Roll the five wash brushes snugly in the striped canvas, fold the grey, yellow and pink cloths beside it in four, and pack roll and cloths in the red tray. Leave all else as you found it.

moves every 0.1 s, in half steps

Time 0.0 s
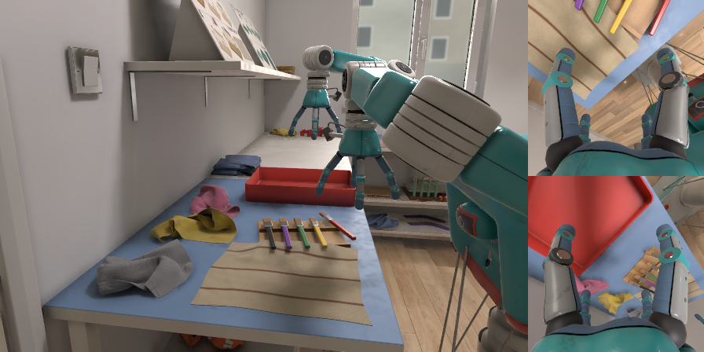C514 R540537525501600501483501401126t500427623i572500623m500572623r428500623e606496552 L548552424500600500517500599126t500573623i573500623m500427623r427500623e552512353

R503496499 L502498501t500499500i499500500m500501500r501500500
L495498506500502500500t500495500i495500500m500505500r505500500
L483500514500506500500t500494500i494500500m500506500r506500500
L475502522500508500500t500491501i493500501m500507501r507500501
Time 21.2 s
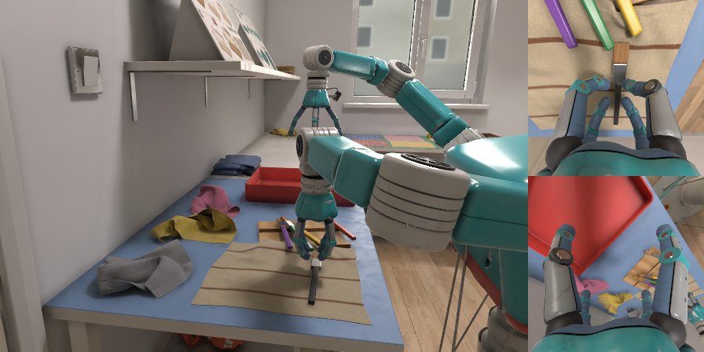C514 R540537525501600501483501401126t500427623i572500623m500572623r428500623e606496552 L527580421500600500579500561027t500520623i520500623m500480623r480500623e546531350

L498480549500484500500e491482549
L497484551500484500500e495486550
L496488553500484500500
L494492552500482500500
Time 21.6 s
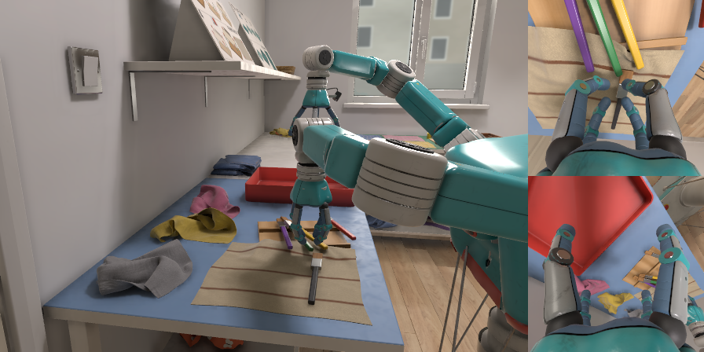C514 R540537525501600501483501401126t500427623i572500623m500572623r428500623e606496552 L526577432501600500572499570027t500520623i520500623m500480623r480500623e544529362

L494496552501482503500
L496500553501484503500
L497510547500484500500
L498520539500484500500
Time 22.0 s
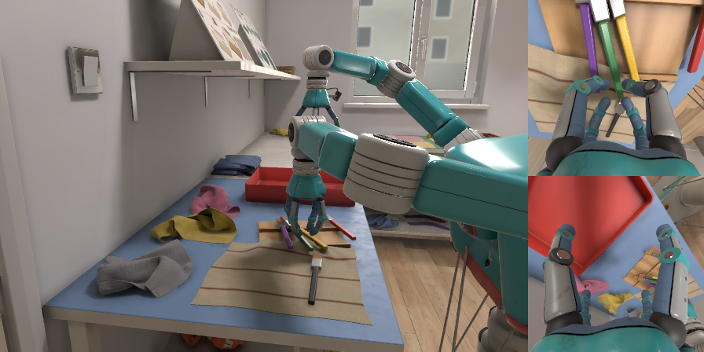C514 R540537525501600501483501401126t500427623i572500623m500572623r428500623e606496552 L525578443500600500562500578027t500520623i520500623m500480623r480500623e544529373

L499516522
L501504507
hold
hold
L498498504500494500500
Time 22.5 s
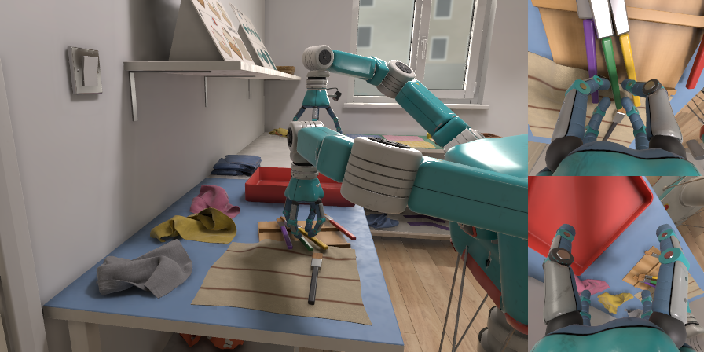C514 R540537525501600501483501401126t500427623i572500623m500572623r428500623e606496552 L525580446500600500559500581027t500520623i520500623m500480623r480500623e544531376

L496500509500486500500i499500500
L497502512500484500500
L498502510500486500500
L498504510500488500500
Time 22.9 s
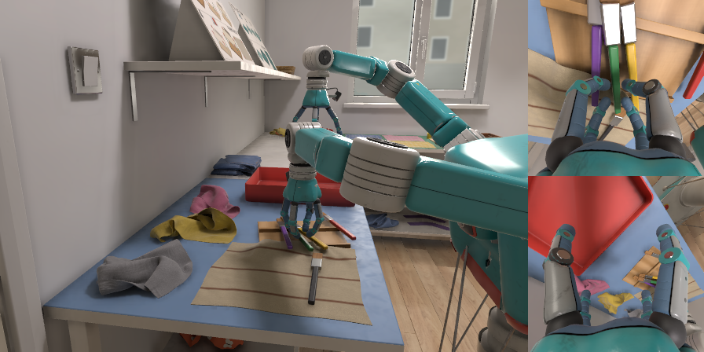C514 R540537525501600501483501401126t500427623i572500623m500572623r428500623e606496552 L524581448500600500551500586027t500520623i520500623m500480623r480500623e544531378

L499506508499490502500t500499500m500501500
L499510506
L500510504
L501510503
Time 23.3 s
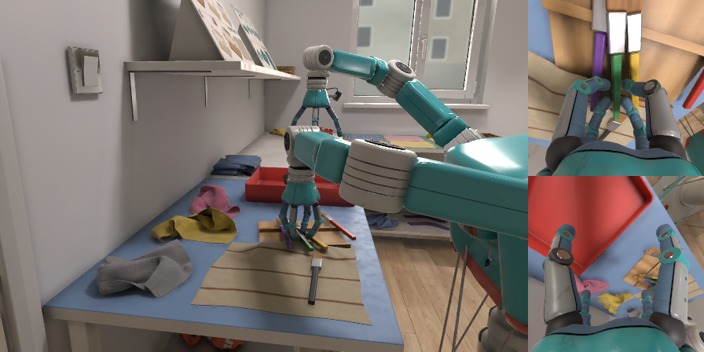C514 R540537525501600501483501401126t500427623i572500623m500572623r428500623e606496552 L523584449500600500547500588025t500519623i520500623m500480623r480500623e544532380

L500510500
hold
L502500501
Lt500495500i496500500m500504500r504500500
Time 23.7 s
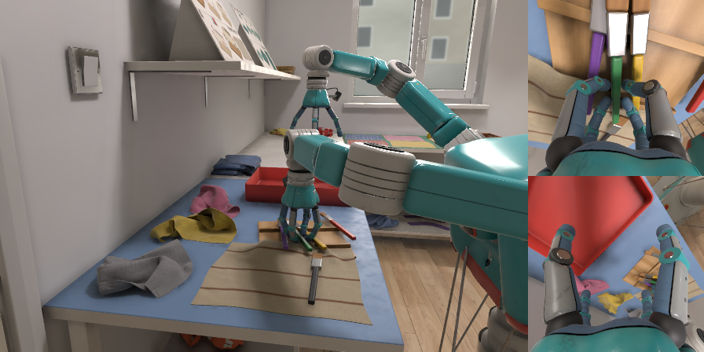C514 R540537525501600501483501401126t500427623i572500623m500572623r428500623e606496552 L523585449500600500547500588024t500519623i519500623m500481623r480500623e544533380

Lt500494500i495500500r505500500
Li495500500m500505500
Lt500500499i499500500m500499500r505500500
Lt500496498i495500498m500504498r504500498
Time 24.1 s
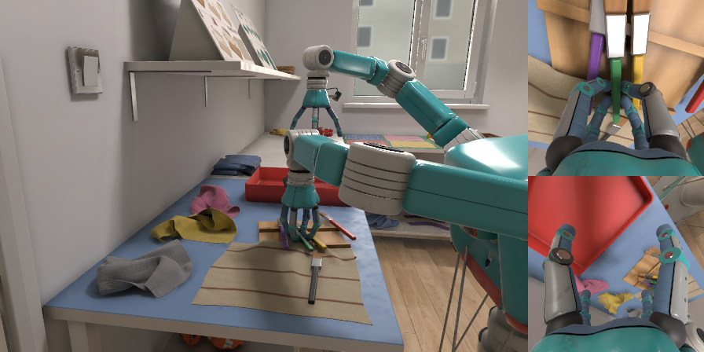C514 R540537525501600501483501401126t500427623i572500623m500572623r428500623e606496552 L523585450500600500547500588019t500516624i517500624m500483624r483500624e544533380

Lt500492496i489500495m500510495r510500495
Lt500488495i484500492m500515493r514500492
hold
Lr512500494
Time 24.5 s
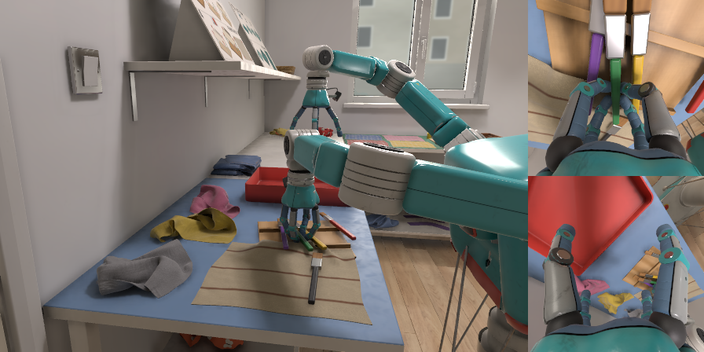C514 R540537525501600501483501401126t500427623i572500623m500572623r428500623e606496552 L523585450500600500547500588015t500513623i515500623m500485623r486500622e544533380

hold
hold
L501488498
L501482498
L501478498
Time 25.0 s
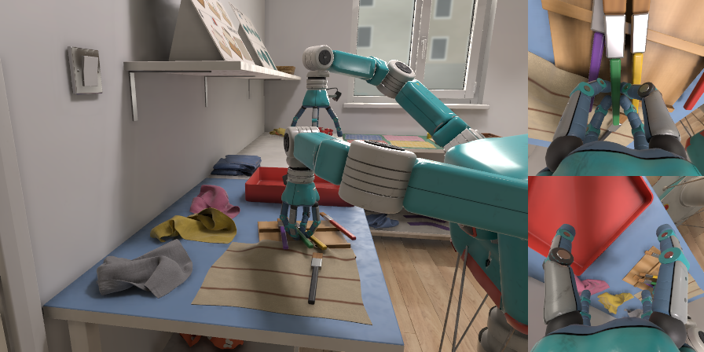C514 R540537525501600501483501401126t500427623i572500623m500572623r428500623e606496552 L523583449500600500547500588015t500513623i515500623m500485623r486500622e544532380

L503478499
L503478499
L501478498501498498500
L502478496501488498500
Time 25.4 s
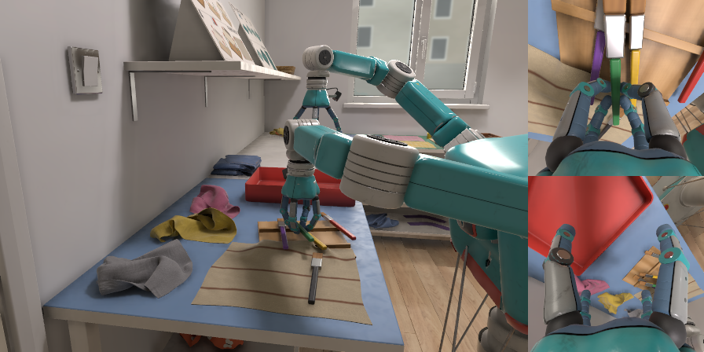C514 R540537525501600501483501401126t500427623i572500623m500572623r428500623e606496552 L523579449501600500545500589015t500513623i515500623m500485623r486500622e544530380

L502478495500476500500
L502478495500468500500
L501480492502464501500
L502482490502462501500
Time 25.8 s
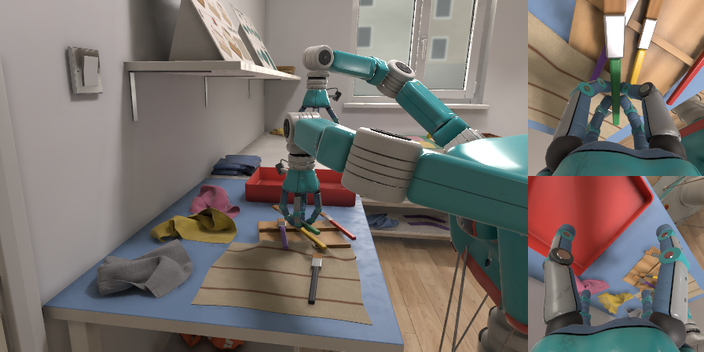C514 R540537525501600501483501401126t500427623i572500623m500572623r428500623e606496552 L523576447500600501523499597015t500513623i515500623m500485623r486500622e545528378

L502482490500460500500
L502482490500460500500
L501484487500462500500
L503486484500462500500
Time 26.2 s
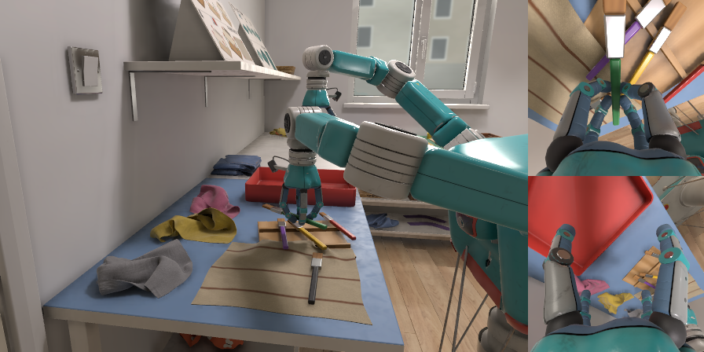C514 R540537525501600501483501401126t500427623i572500623m500572623r428500623e606496552 L523573445500600501494499600015t500513623i515500623m500485623r486500622e545526376

L503486484500462500500
L503488484503460499500
L504490482501460498500
L504492482501462498500
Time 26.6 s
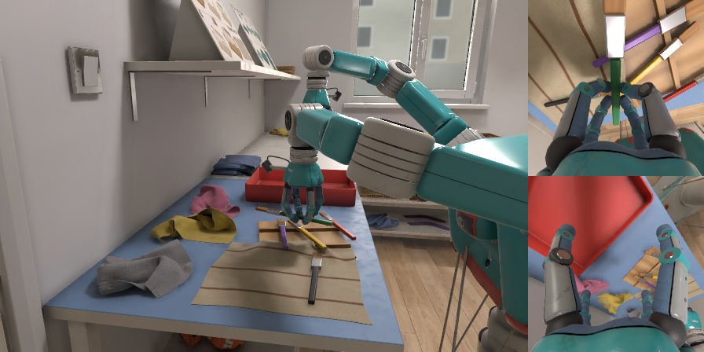C514 R540537525501600501483501401126t500427623i572500623m500572623r428500623e606496552 L524571441501600502465498594015t500513623i515500623m500485623r486500622e545524372

L502492481500462500500e504486482
L502494481500462500500
L502494481500462500500
L502498481501462498500
